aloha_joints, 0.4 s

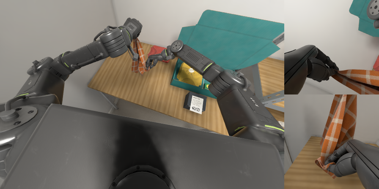R joints 64 18 -77 61 118 -59 -31, 523 43 991, -48 31 -82, 43 90 9, 0, tips 10 38 103, 19 43 106, 3 46 106, -11 45 103, -25 45 93. L joints 55 45 -57 131 10 -75 38, 548 120 1189, 64 15 -75, -72 46 -53, 0, tips 10 -42 102, 19 -42 105, 1 -44 108, -11 -38 102, -23 -40 92. Torso joints 843. Base. Camera 113 11 1490, 40 7 -91, 18 -98 0
[0.965, 0.785, -0.994, 2.283, 0.169, -1.309, 0.671, 0.00, 0.010, -0.042, 0.102, 0.019, -0.042, 0.105, 0.001, -0.044, 0.108, -0.011, -0.038, 0.102, -0.023, -0.040, 0.092, 1.112, 0.309, -1.347, 1.064, 2.056, -1.024, -0.543, 0.00, 0.010, 0.038, 0.103, 0.019, 0.043, 0.106, 0.003, 0.046, 0.106, -0.011, 0.045, 0.103, -0.025, 0.045, 0.093, 0.843, 0.000, 0.000, 0.000]

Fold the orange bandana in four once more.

[0.968, 0.785, -0.992, 2.284, 0.172, -1.311, 0.669, 0.00, 0.015, -0.060, 0.093, 0.016, -0.029, 0.099, 0.004, -0.032, 0.102, -0.011, -0.039, 0.102, -0.023, -0.040, 0.092, 1.111, 0.309, -1.348, 1.066, 2.055, -1.023, -0.543, 0.46, 0.012, 0.015, 0.104, 0.018, 0.064, 0.105, 0.004, 0.063, 0.105, -0.011, 0.063, 0.103, -0.024, 0.066, 0.091, 0.843, 0.000, 0.000, 0.000]
